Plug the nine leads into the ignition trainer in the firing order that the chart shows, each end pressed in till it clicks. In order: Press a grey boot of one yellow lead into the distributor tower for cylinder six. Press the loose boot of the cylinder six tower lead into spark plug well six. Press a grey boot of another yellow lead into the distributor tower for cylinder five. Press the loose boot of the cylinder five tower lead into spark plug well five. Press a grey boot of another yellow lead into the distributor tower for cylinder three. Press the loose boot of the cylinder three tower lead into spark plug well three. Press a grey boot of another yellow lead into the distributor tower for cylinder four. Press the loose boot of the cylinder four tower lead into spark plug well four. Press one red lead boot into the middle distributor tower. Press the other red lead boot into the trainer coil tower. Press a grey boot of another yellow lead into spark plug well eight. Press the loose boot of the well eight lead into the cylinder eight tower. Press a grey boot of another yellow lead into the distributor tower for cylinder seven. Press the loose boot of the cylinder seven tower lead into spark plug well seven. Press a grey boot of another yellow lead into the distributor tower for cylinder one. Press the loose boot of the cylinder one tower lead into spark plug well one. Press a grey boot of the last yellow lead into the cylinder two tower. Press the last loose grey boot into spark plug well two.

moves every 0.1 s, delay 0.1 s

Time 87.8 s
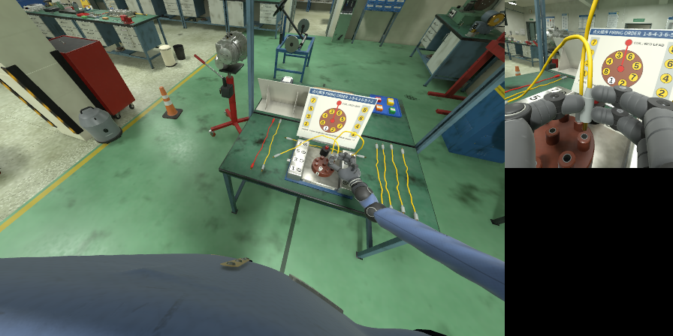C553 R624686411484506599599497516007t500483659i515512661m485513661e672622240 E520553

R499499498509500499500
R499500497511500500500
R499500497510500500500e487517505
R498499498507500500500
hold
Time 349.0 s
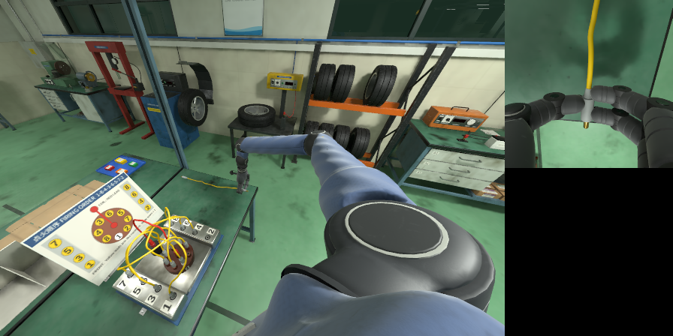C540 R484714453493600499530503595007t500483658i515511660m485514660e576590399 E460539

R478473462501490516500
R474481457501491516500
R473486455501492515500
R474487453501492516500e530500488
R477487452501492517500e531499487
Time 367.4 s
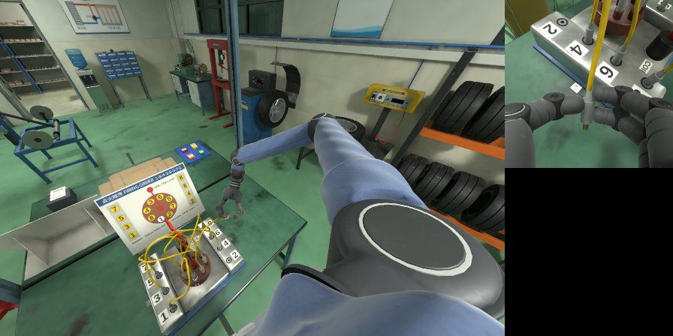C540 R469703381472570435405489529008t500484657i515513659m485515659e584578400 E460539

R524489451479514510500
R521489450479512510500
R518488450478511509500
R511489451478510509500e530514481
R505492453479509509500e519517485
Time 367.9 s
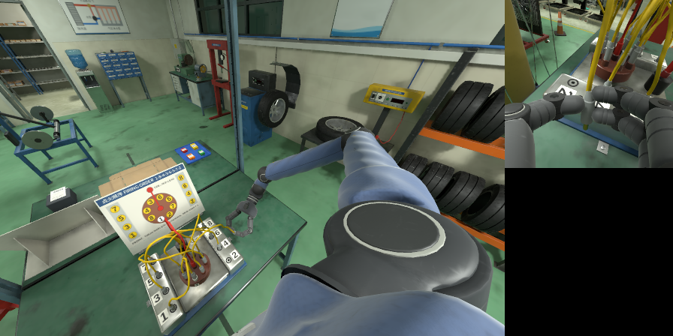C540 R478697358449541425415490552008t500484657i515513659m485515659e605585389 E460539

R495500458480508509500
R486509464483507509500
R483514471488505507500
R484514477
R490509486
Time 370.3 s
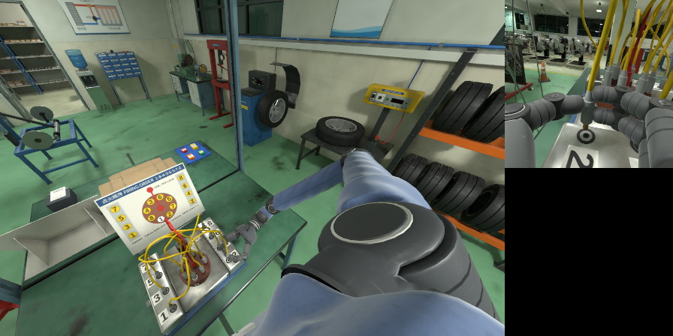C540 R471700335435507425424496565008t500484657i515513659m485515659e606603383 E460539

R499505499
R500505499
R500505498501500500500
R500504498
R499502499
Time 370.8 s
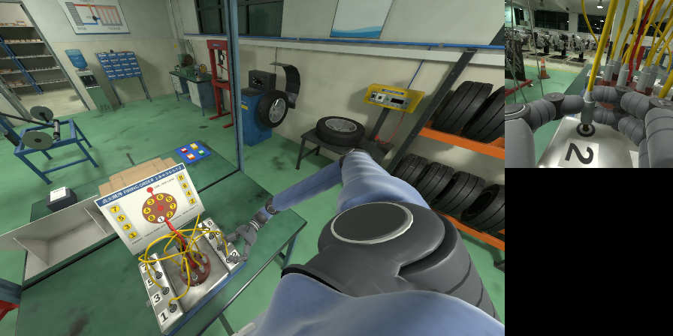C540 R471704335435510425424495565008t500484657i515513659m485515659e605604383 E460539

hold
hold
hold
R500503499
R500507499
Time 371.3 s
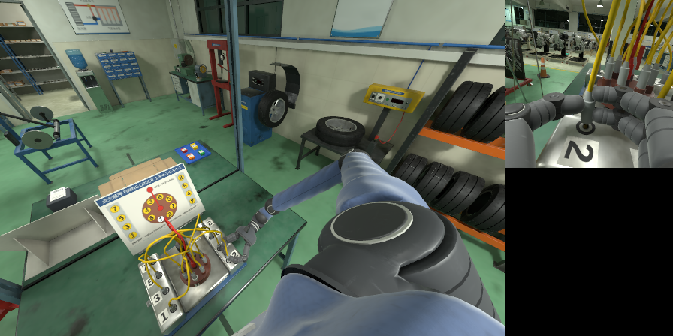C540 R471704335435510425424495565008t500484657i515513659m485515659e604604383 E460539

R500509499
R500509498e494504502
R500509498
R500507499
hold
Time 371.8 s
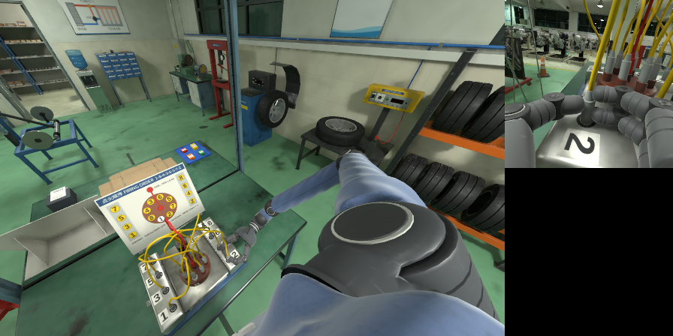C540 R470707335435510425424495565008t500484657i515513659m485515659e602606384 E460539

hold
R500502498
R500498498
R500498498
R500498498
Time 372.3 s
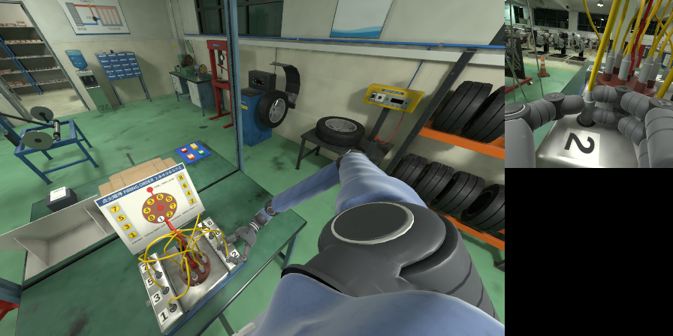C540 R471707335435510425424495565008t500484657i515513659m485515659e603605384 E460539

R500498498500500500500
hold
Rm500485492
Rt500511494i500491495m500490495
Rt500501499i500502499m500500499
Rt500493502i500509501m500507501
Rt500492502i500510501m500508501
Rt500492502i500509501m500508501
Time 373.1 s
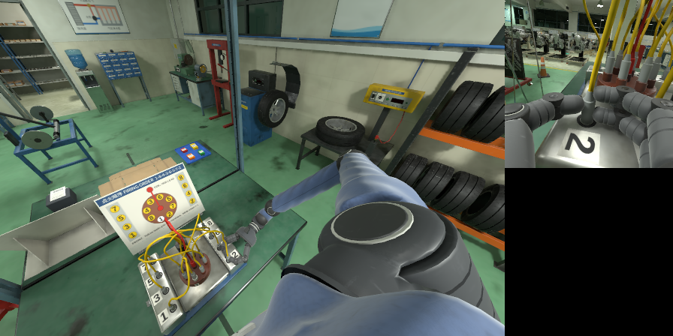C540 R471707335435510425424495565016t500480658i515518660m485518660e603605383 E460539

Rt500497500i500504500m500504500
Ri500501500m500501500
R501499500i500499500
R507497507
R514495515
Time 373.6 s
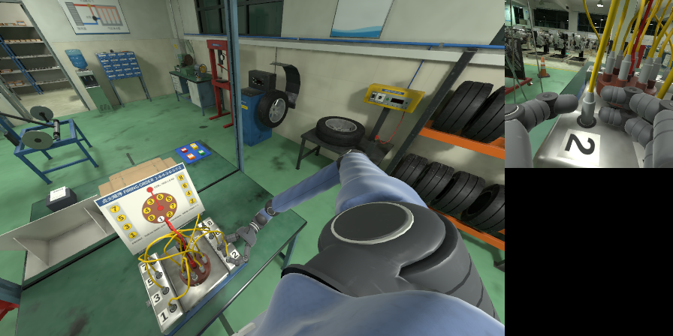C540 R471707335435510425424495565026t500475659i515524660m485524660e603605383 E460539

R522491524
R527487531
R531484535e513477501
R531482535
R531481536
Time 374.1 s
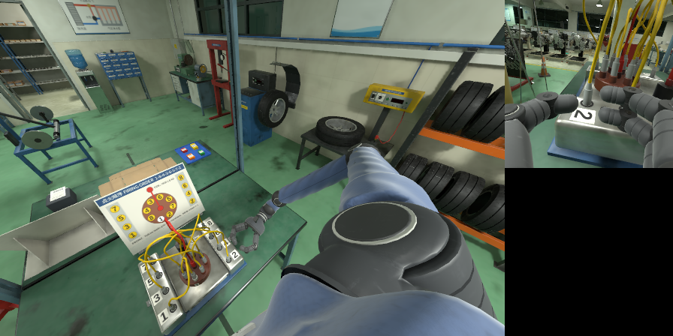C540 R485701351434510425425495565026t500475659i515523660m485523660e612594383 E460539

R530481535
R527481532
R525483528
R519486521
R513489515
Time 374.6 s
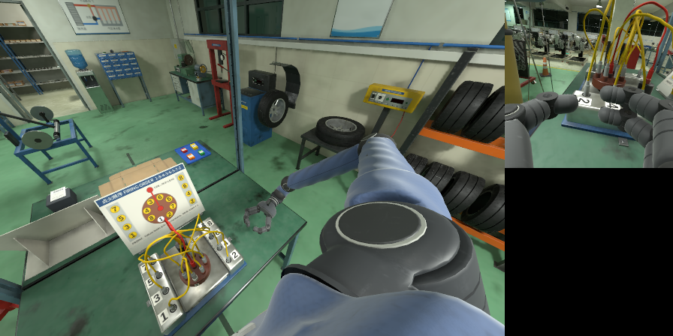C540 R501692369434511425425495566026t500475659i515523660m485524660e618584381 E460539

R506493508
R501497501
hold
hold
hold
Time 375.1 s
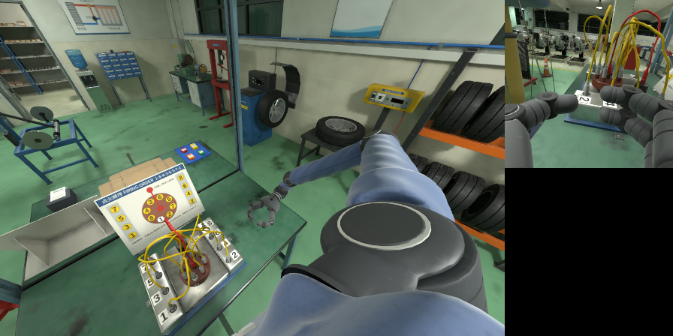C540 R503690372435510425424495565026t500475659i515523660m485524660e618583381 E460539

hold
hold
hold
hold
hold
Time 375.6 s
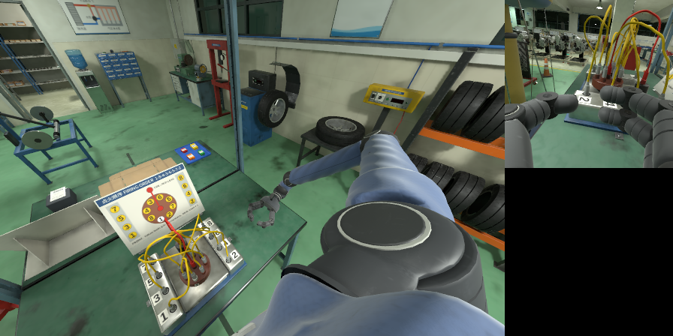C540 R503690372435510425424495565026t500475659i515523660m485524660e618583382 E460539

hold
hold
hold
hold
hold
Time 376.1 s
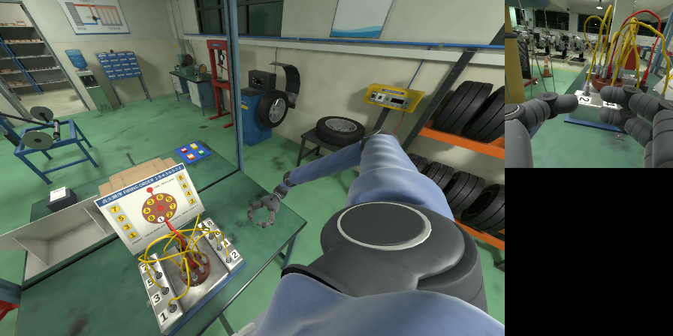C540 R503690372435510425424495565026t500475659i515523660m485524660e618583382 E460539

done
